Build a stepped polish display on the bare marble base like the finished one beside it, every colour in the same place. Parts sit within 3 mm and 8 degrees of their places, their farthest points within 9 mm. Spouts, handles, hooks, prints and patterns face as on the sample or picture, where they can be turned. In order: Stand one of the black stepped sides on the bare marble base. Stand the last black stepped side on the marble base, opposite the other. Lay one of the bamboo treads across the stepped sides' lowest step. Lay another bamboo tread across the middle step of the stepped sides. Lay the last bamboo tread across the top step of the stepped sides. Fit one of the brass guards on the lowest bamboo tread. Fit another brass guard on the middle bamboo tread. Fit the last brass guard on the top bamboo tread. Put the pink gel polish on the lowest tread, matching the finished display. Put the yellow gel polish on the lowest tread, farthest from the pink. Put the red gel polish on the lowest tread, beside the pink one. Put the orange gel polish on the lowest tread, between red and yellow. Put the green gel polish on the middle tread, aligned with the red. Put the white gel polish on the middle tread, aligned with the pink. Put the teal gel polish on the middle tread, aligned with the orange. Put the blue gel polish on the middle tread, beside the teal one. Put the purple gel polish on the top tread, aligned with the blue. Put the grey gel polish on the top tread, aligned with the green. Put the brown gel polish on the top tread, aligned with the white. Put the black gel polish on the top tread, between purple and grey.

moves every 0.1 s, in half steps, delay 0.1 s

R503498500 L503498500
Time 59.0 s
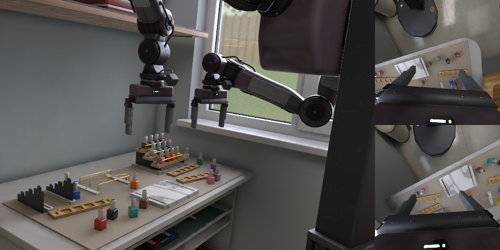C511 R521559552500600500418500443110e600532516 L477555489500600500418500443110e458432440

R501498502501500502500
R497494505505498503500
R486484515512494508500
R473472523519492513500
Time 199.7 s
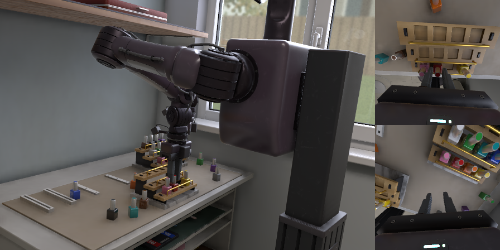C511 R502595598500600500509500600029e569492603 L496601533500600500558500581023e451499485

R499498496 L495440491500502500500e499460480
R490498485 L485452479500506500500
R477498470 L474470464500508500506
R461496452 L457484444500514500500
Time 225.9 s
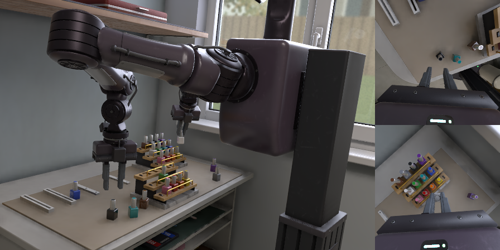C511 R497580614487592538594499534013e574492604 L456595484500600500588500547029e450499416

R482494394497472500500
R482494394498472501500
R482496394498474501500e455474475
R480496394498474501500e450466469
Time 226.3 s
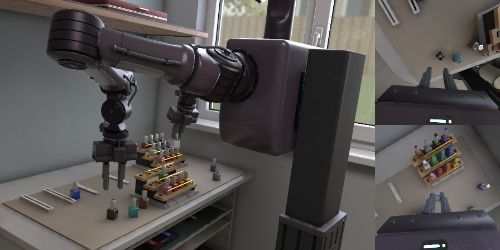C511 R493579590479592533585500553013e568489602 L456595484500600500588500547029e450499416

R481494392501474502500
R482494394501474502500
R484494395500472503500
R484494395501472504500
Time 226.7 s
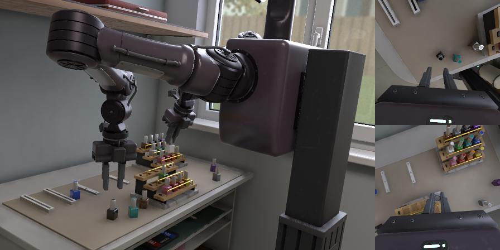C511 R488578567472592529572500569013e556484595 L456595483500600500588500547029e450499416

R482494394503474503500e439478444
R481496395503474503500e440466433
R483500407503476503500e449480441
R488510421503480503500
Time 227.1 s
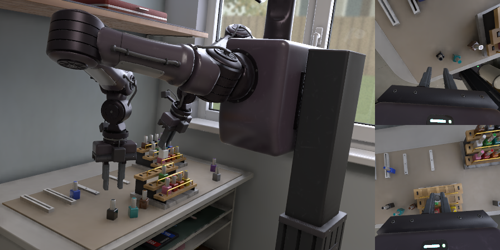C511 R483578543464590524557500582013e543480583 L456595484500600500588500547029e450499416

R493530446501486504500
R496548464500492503500
R500548482501496502500
R502538493501498502500
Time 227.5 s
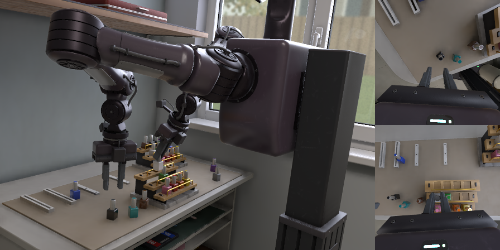C511 R481585532461589522549500587013e534483574 L456595484500600500588500547029e449498416

R503524497
R504512499
hold
R503500500
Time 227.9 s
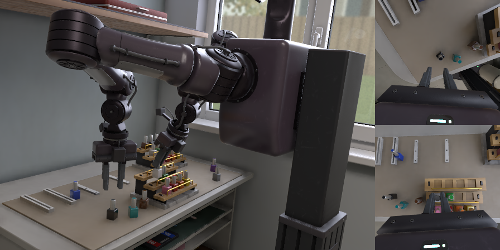C511 R481590531460589522548500588013e531487573 L456595484500600500588500547029e449498416

hold
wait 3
R504498502
hold
hold
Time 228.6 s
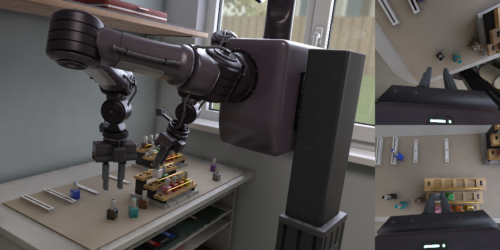C511 R481591532460589522548500588013e531487573 L456595484500600500588500547029e449498416

hold
R501510502498498501500
R501520502
R503524500
R504522499499500498500
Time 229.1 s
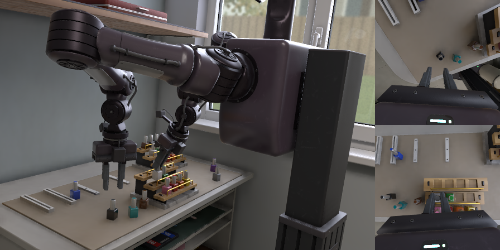C511 R481593532460589521548500588013e531489574 L456595484500600500588500547029e449499416

R502516499
R502512499
R504506499
hold
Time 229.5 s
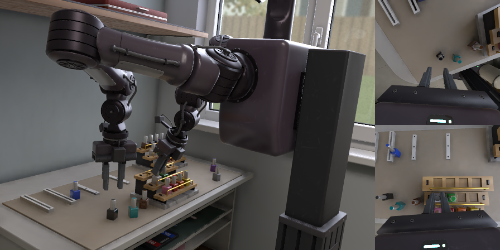C511 R481597532460589521547500588013e530492573 L456595484500600500588500547029e449498416

hold
hold
R503502500500500500510
hold
hold
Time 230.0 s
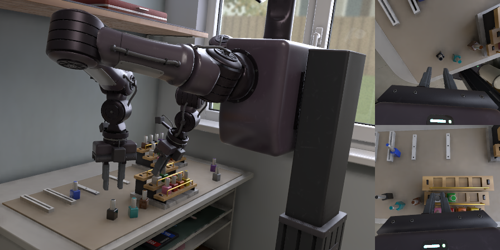C511 R481597532460589521547500588013e530492573 L456595484500600500588500547029e449498416

hold
hold
hold
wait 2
R503478500
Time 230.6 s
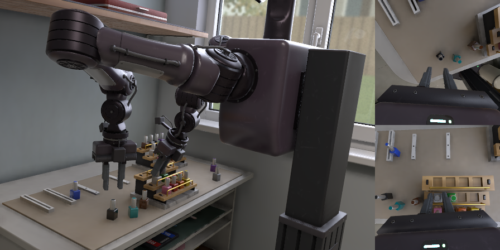C511 R481597532460589521547500588023e530492573 L456595484500600500588500547029e449499416

R504458502e514470507
R507444505e519460507
R509442511499498498500 L506498500
R518458527499498496500 L518496511
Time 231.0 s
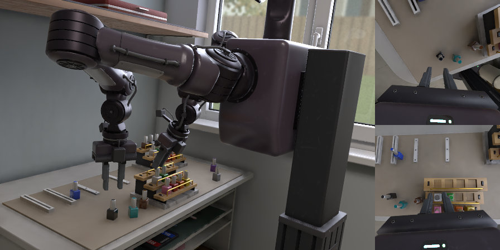C511 R481590532460589521547500588023e532486574 L456595484500600500588500547029e449499416

R528480545499496493506 L529496525
R542498567498494491500 L544494539
R553506583498492489500 L556496547
R557510591497492487500e584498565 L551510541
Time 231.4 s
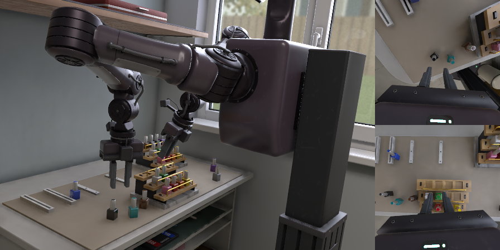C511 R487584541464591519545499590023e543482584 L461594488500600500588500547029e447497423

R557510591497492487500e591500559 L536522530
R557508588497492487500e595502553 L520528514
R557508588497492487500 L508530503e492526512
R557510588497490487500 L504522499
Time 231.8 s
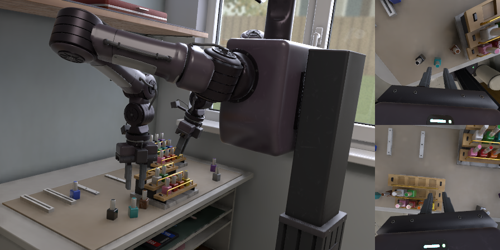C511 R499587562472595514539498592023e563482597 L469598495500600500588500547029e444496435

R556508589497490487500e598536537 L502510499
R558508592495492485500e594554533 L500502500
R558510592495492485500e585548522
R557510591497490487500e570538511
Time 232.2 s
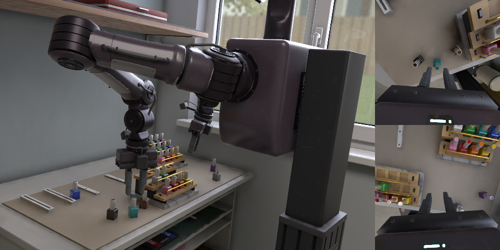C511 R512589582481598509532497595029e585489605 L470602495500600500588500547029e443500435

R557508591497490487500e559528504 L502500499
R556508589497490487500e545516501
R556508589497492487500e533506498
R554508588495492488500e521504497
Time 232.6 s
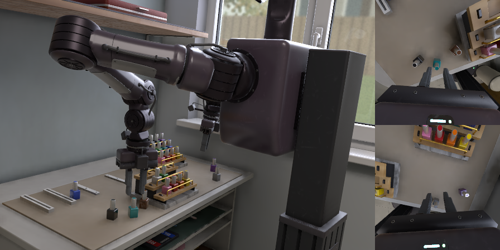C511 R524591602490599504524498597029e600495606 L470602495500600500588500547029e443500435

R551508580495492488500e510504499
R539518564498492491500e498504501
R528528545498494494500
R515534524
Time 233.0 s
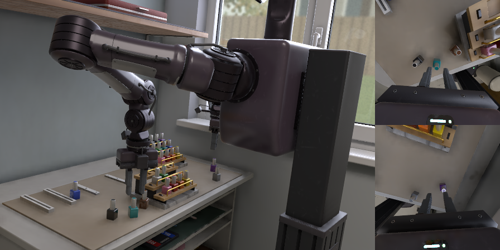C511 R535594620498600500518500598029e604497606 L470602496500600500588500547029e443500435

R508534509502500499500e491522505
R504524502e495522504
R502512499
R500504497
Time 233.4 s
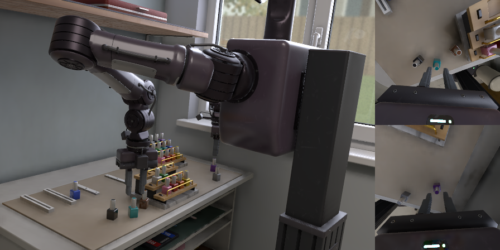C511 R537601624500600500517500598029e603500606 L470602496500600500588500547029e443500435

hold
hold
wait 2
R500498497
R499498496 L499500496
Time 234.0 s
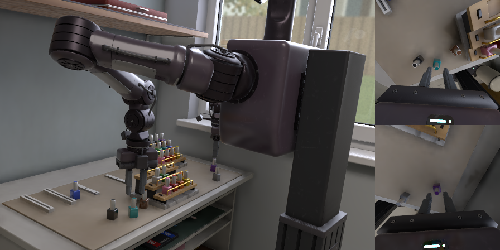C511 R537602624500600500517500598029e603501606 L470602496500600500588500547029e443500435

hold
hold
hold
L502514499
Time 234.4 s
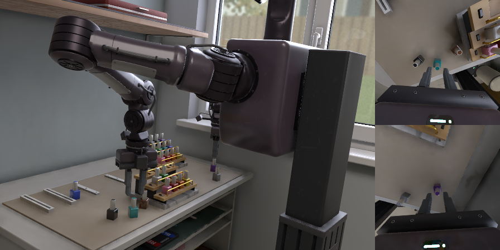C511 R537602623500600500517500598029e602501607 L469602495500600500588500547029e443500435

L502528499
L500534497e495524507
L500534497501500502480e497532505
R500498497 L500526497e498526504
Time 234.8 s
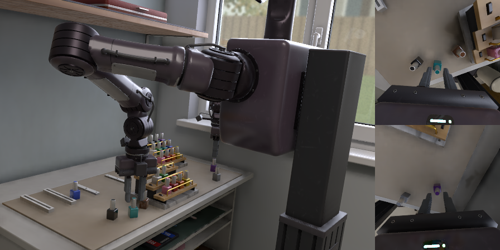C511 R537602623500600500517500598029e602501607 L469608495500600500588500547029e443503436

L500514497
hold
hold
hold
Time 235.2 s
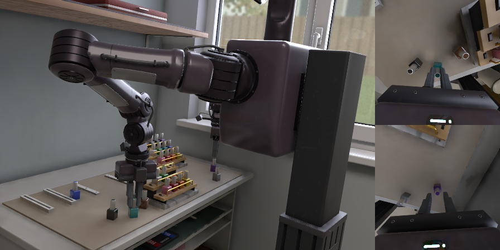C511 R537602623500600500517500598029e602501607 L469611495500600500588500547013e442506436

hold
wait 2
L502484499
L502464499
L502438499
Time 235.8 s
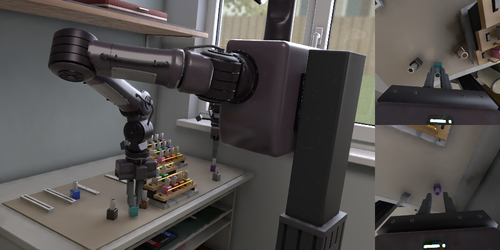C511 R537602623500600500517500598029e602501607 L469608495500600500588500547013e442506435

L503418500
L504410505500498500500
L508412512500496500500e508450509
L515428527499490498500e505438533
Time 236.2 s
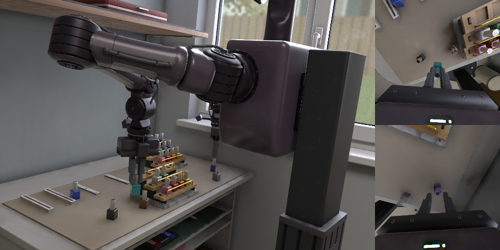C511 R537602623500600500517500598029e602501607 L470591496500600501588500548013e444500431

L521446546499486498500e503438556
L529462565500482500500e505446583
L535472578500478500500e507464600
L540478584500474500500e508478601
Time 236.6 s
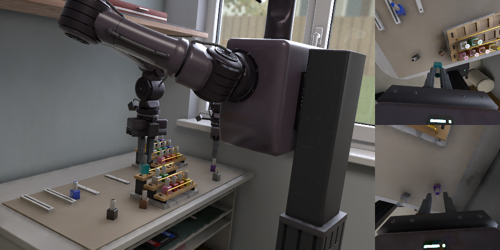C511 R537602623500600500517500598029e602500607 L475580508500600500582500558013e445486443

L542480585502474499500e515488600
L542480585502474499500e526474594
L540480584503474500500e536470591
L538484581501474502500e533486585
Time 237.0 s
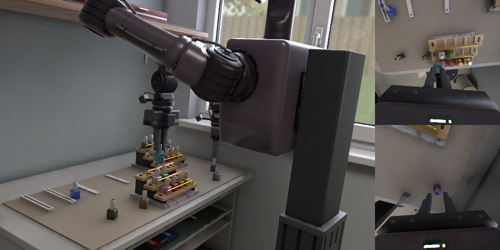C511 R537602623500600500517500598029e602501607 L484576527500600500568500573013e449481464

L534494573500478500500e530502577
L527514559502482499500e524514564
L519534544502486499500
L512554526500490500500
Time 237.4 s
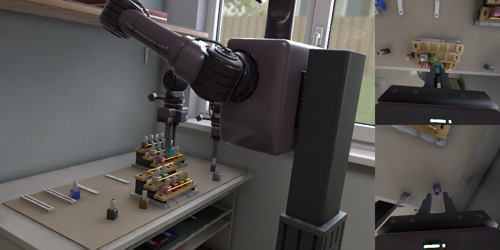C511 R537602624500600500517500598029e602500607 L491577543500600500556500583013e456480481

L507564515501494502500
L504554505
L502536499
L500518497
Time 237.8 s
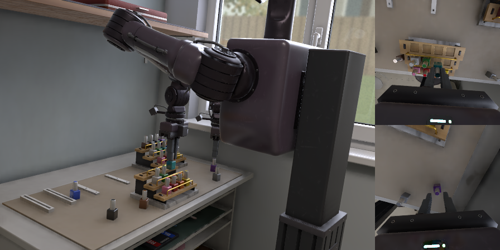C511 R537602623500600500517500598029e602500607 L493589547500600500552500585013e457487489

L499510496
hold
hold
hold
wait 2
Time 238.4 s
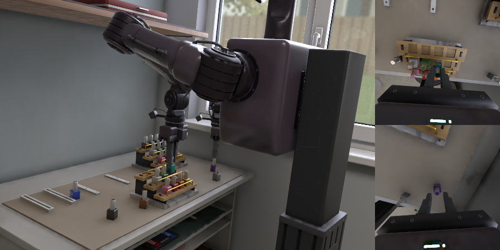C511 R537602623500600500517500598029e602500607 L493591547500600500553500585013e457489490

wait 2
L499508496
L499520496
L500524497
L500522497
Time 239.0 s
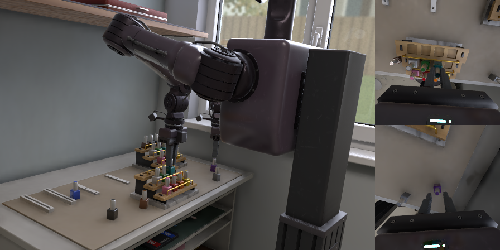C511 R537602623500600500517500598029e602500607 L492594546500600500552500585013e457491490

L500518497
L500514497
hold
hold
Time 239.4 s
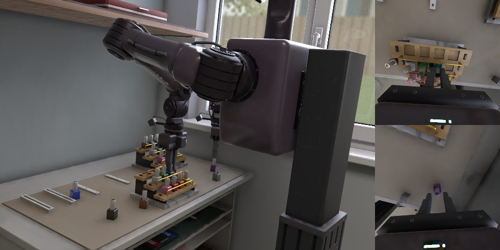C511 R537602623500600500517500598029e602500607 L492598546500600500552500585013e457493491

hold
L500498497502500499510
hold
hold
hold
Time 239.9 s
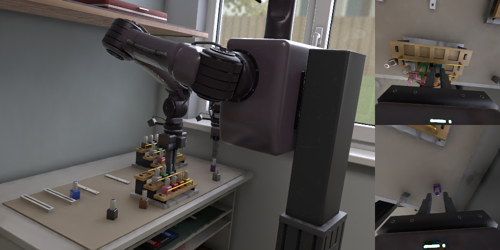C511 R537602623500600500517500598029e602500607 L492598546500600500552499585017e456493491

hold
hold
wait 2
L500482497
L500462497e505476496
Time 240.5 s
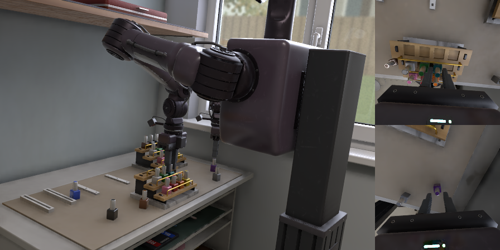C511 R537602623500600500517500598029e602500607 L492598546500600500553500585023e457493491

L498446494e504466489
L491442492500502500500e500466482
L475458487
L459478480500504500506
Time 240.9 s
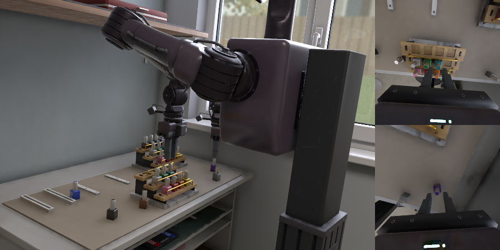C511 R537602623500600500517500598029e602500607 L491586546500600501553499585023e456487487

L436496471500506500500
L416506464500506500500
L408510460500506500500
L407510459500506500500
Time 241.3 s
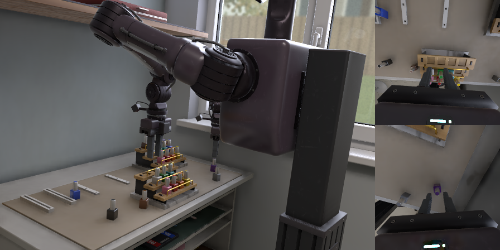C511 R537602623500600500517500598029e602500607 L475586540500600501557499582029e452485477

L405510460500508500500e486500456
L406512462500508500500
L406510462500508500500
L407510459501506502500e485522461
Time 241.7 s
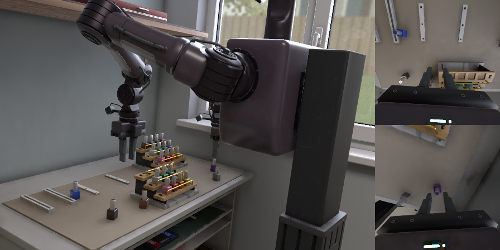C511 R537602623500600500517500598029e602500607 L454589532501600500561499579029e447485466

L404510459500506503500e484528463
L405512457498508501500e487534469
L411512461500508500500
L418514465500506500500
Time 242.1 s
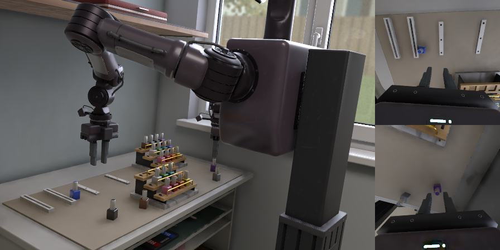C511 R537602623500600500517500598029e602501607 L433591523501600500566500575029e444491456

L434522472501506502500e493526495
L456532480e492538499
L477534488
L492532494
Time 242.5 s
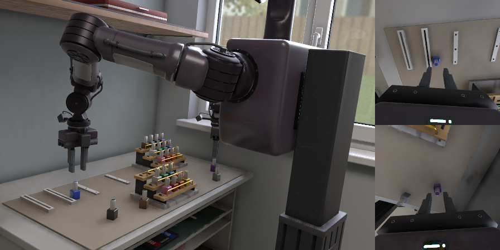C511 R537602623500600500517500598029e602501607 L420597518501600500568499573029e443496453

L500522497
L502510499
L502502499
hold
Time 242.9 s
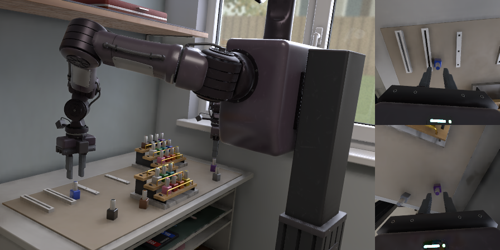C511 R537602623500600500517500598029e602501607 L419602518500600501568499573029e442499454

L502500499
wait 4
L502498499
hold
hold
hold
L503514497
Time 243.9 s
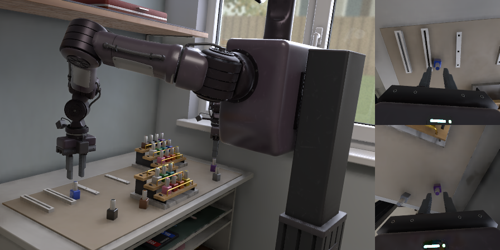C511 R537602623500600500517500598029e602501607 L419602518500600501568500573029e442499454

L503530497
L502536499497502500500
L500534500498502501480
L502524499
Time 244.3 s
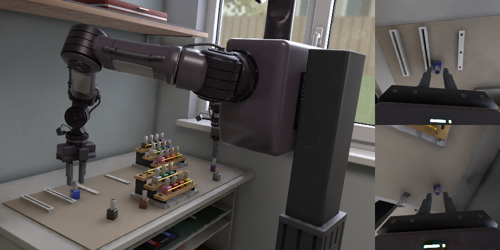C511 R537602623500600500517500598029e602501607 L419608518500600499569500573029e442502456

L502512496
L500504497
hold
hold
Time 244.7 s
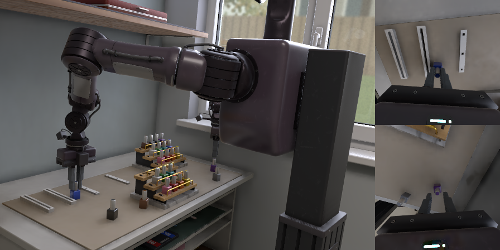C511 R537602623500600500517500598029e602501607 L419611518500600500569500573013e442504457

hold
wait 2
L502480499
L502460499
L506440500
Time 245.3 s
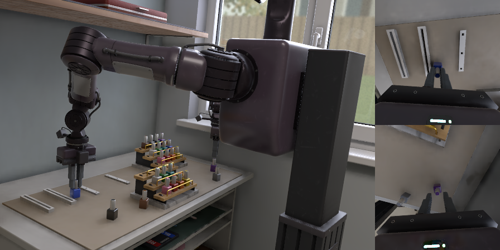C511 R537602623500600500517500598029e602501607 L419608518500600500569500573013e442503457

L513432502
L530442511499498498500
L552458521499496498500
L573466532500496500500
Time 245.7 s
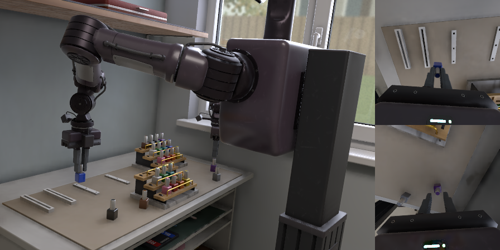C511 R537602623500600500517500598029e602501607 L424596520500600500568500573013e442497454

L586470539500494500500
L592470540500494500500
L593468541500494500500
L595468543502494499500e515476551
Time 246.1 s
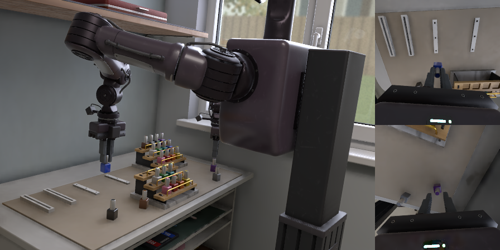C511 R537602623500600500517500598029e602501607 L440590528499600499565501576013e443495458

L593470541500494497500e520464554
L592470540499494498500e521472556
L593470541500494500500e528470560
L592470540500496500500e531472560
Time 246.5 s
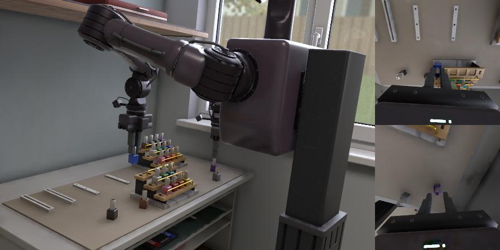C511 R537602623500600500517500598029e602500607 L464582539500600499561501579013e447489469

L592470540500496500500e534478561
L592472540502494499500e542472561
L591478538502494499500e544478560
L578496533500496500500e535498557
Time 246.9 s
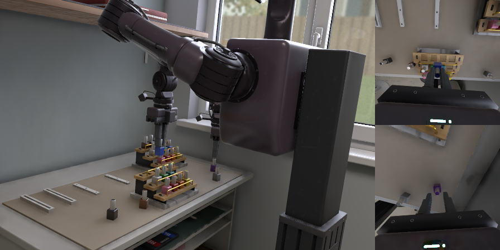C511 R537602623500600500517500598029e602501607 L484576548500600500558501582013e455482482

L562520526500496500500e529516552
L541544517e518530542
L526560509502498499500e512538535
L513556502
